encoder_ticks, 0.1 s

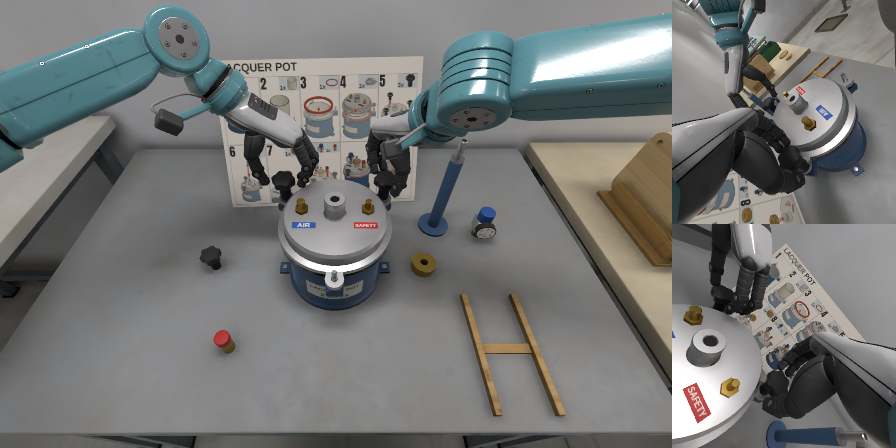R joints 121 32 -112 107 69 -54 64, 558 -83 945, 0 -1 -100, 93 36 -1, 45, tips 15 16 125, 22 75 125, 4 76 125. L joints 97 31 -80 80 109 -69 -44, 557 86 944, 0 1 -100, -3 100 1, 44, tips 16 -17 124, 22 -77 126, 4 -76 125. Torso joints 231. Base. Head 0 50. Camera 178 0 1280, 64 0 -77, 0 -100 0
3422,2413,772,3265,2832,1436,2776,45,15,16,125,22,75,125,4,76,125,3147,2406,1135,2955,3291,1261,1553,44,16,-17,124,22,-77,126,4,-76,125,231,0,0,2048,2047,2618

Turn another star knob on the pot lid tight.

3412,2451,774,3212,3017,1564,2385,43,15,17,124,22,75,125,4,76,125,3179,2466,1083,3097,3148,1388,1891,43,16,-18,124,22,-77,126,4,-76,125,229,0,0,2048,2047,2617
